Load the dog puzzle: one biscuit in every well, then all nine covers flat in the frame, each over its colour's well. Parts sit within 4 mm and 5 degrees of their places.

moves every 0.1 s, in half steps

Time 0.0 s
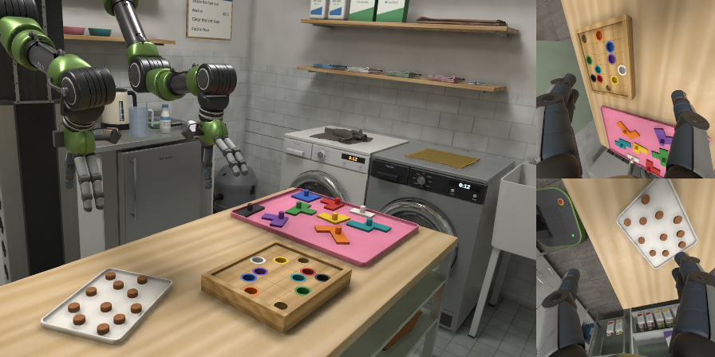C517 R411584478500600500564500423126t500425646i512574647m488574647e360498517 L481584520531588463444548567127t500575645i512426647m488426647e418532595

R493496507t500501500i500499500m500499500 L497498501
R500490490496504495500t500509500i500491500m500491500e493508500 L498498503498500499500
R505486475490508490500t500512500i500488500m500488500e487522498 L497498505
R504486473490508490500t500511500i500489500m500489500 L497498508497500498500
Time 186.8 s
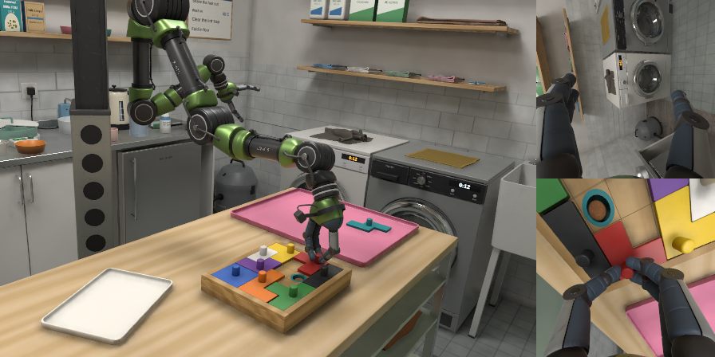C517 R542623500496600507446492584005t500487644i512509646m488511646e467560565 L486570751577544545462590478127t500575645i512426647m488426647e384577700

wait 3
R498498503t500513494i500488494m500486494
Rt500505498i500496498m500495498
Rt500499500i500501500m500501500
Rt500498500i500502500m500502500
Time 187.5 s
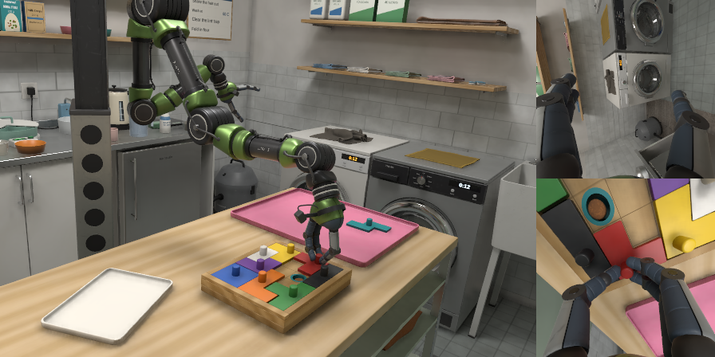C517 R542623500496600507446492584007t500486644i512510646m488511646e467560565 L486570751577544545462590478127t500575645i512426647m488426647e384577700

Rt500497500i500503500m500503500
Rt500496500i500504500m500504500
R499488502t500489500i500514500m500512500
R501478506500498500500t500490501i500514500m500510500
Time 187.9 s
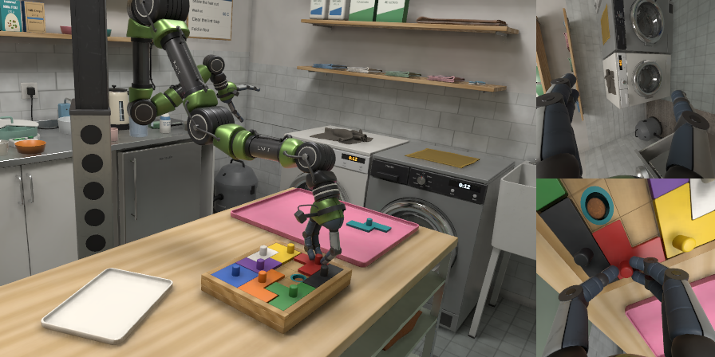C517 R542623501496600507446492584019t500480644i512516646m488517646e467561565 L486570751577544545462590478127t500575645i512426647m488426647e384577700

R510476524500492500500t500495501i500509500
R527482550500486500500
R550492590498476499500
R572494625498468496500
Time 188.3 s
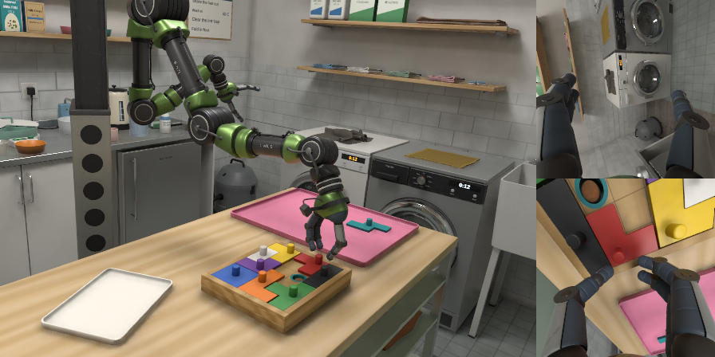C517 R545620505495600507442492581032t500475645i512525646m488524646e468561568 L486570751577544545462590478127t500575645i512426647m488426647e384577700

R588498655498460496500
R597498670498456496500t500499500
R600498676498454496500
R601496678496454495500
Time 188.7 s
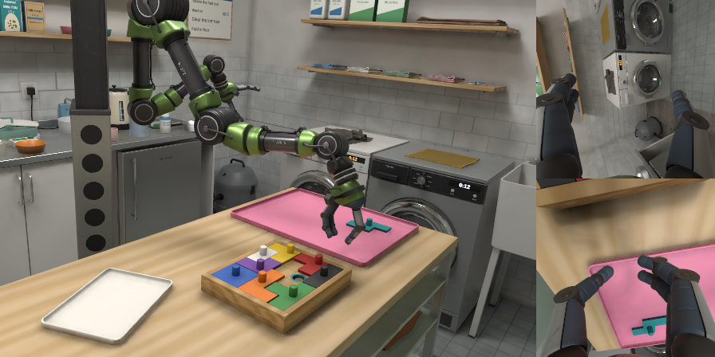C517 R561620531496600504424495565033t500474645i512525646m488524646e471562577 L486570751577544545462590478127t500575645i512426647m488426647e384577700

R601496678498454496500
R601498678499454494500
R599498674499456494500
R594498667499458494500
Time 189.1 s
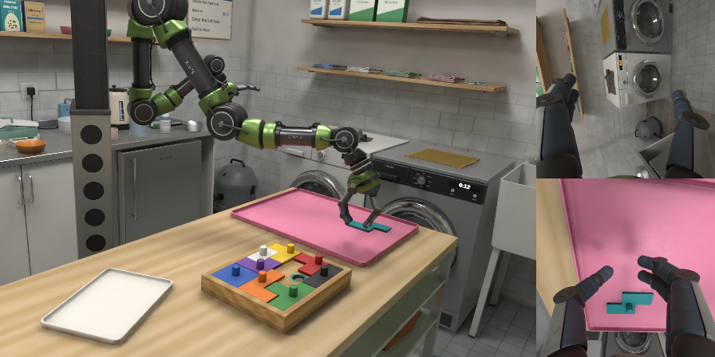C517 R577620558497600501411497545033t500474645i512525646m488524646e478560585 L486570751577544545462590478127t500575645i512426647m488426647e384577700

R584500650499464494500
R572504629501470496500
R554514598501478496500
R537522569501484496500
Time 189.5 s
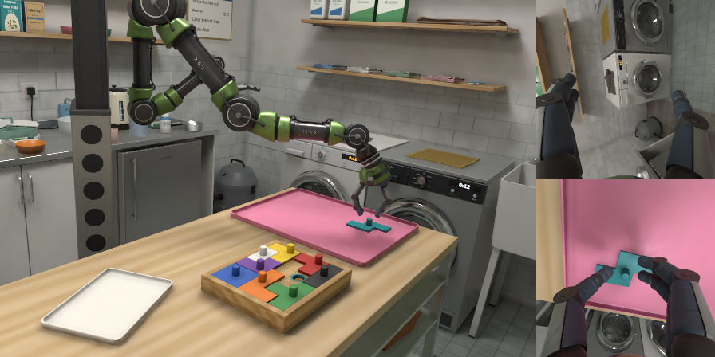C517 R589621580499600500404499528033t500474645i512525646m488524646e487554592 L486570751577544545462590478127t500575645i512426647m488426647e384577700

R521522541
R510516521501494498500
R503508509
hold
